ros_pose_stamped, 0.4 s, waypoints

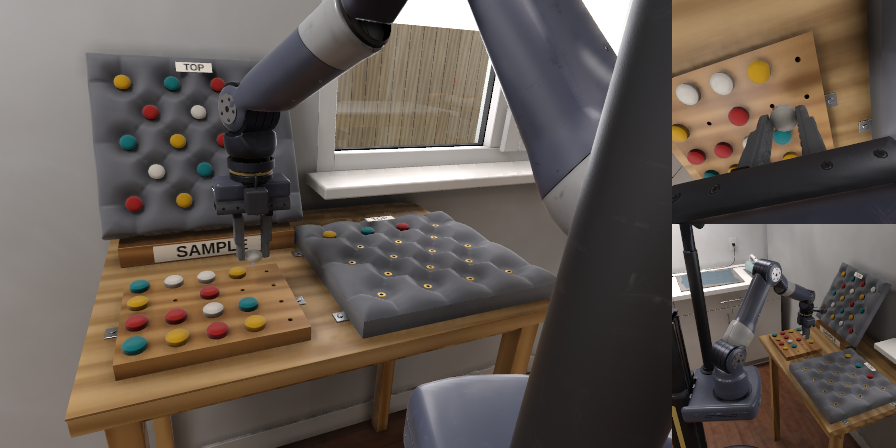R 408 389 68, 0 1 -100, 36 -93 -1, 28. Base. Camera -195 273 359, 93 -2 -37, -1 -100 5
pose: {position: {x: 0.4075, y: 0.3892, z: 0.0679}, orientation: {x: -0.983, y: -0.186, z: 0.000, w: 0.003}}
gripper: {position: 0.0283}
base: {forward: 0.0000, left: 0.0000, turn_left: 0.000}

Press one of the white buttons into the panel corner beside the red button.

pose: {position: {x: 0.4959, y: 0.2780, z: 0.0754}, orientation: {x: -0.983, y: -0.185, z: 0.000, w: 0.003}}
gripper: {position: 0.0204}
base: {forward: 0.0001, left: -0.0001, turn_left: 0.000}
